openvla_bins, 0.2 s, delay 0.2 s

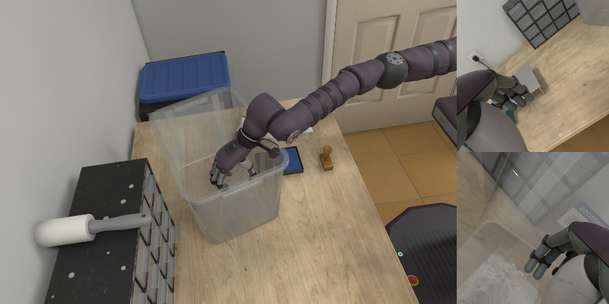R 24 93 1055, 12 67 74, -93 34 -16, 58, tips 15 -3 139, 21 71 140, 4 70 141, -12 51 110, -27 47 98. L 515 199 520, 13 70 70, 99 -15 -3, 114, tips 15 24 137, 21 -109 141, 4 -109 141, -13 -110 136, -28 -111 118. Camera 897, -13 -70 -70

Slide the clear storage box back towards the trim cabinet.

116 125 120 123 118 138 130 128 128 128 128 128 128 128 128 128 128 129 131 128 131 131 128 128 128 128 128 128 255 128 128 128 128 128 128 128 128 128 128 128 128 128 128 128
